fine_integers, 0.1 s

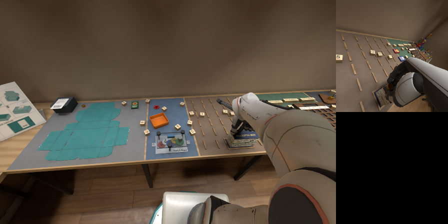R 467 -207 877, 0 0 -100, 61 -79 0, 24, tips 21 44 177, 33 89 178, 9 89 178, -14 58 90, -31 56 82. Base. Camera 22 159 1433, 72 2 -69, 3 -100 0
46715,-20652,87663,-29695,-10177,31,2371,2135,4395,17663,3336,8899,17771,862,8893,17757,-1379,5763,9045,-3061,5592,8201,0,0,0

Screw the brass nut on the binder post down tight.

46749,-20744,87734,-29490,-10831,-97,1527,2130,4838,17664,3333,8582,17844,940,8502,17833,-1387,5707,9430,-3018,5568,8504,-9,-4,-1
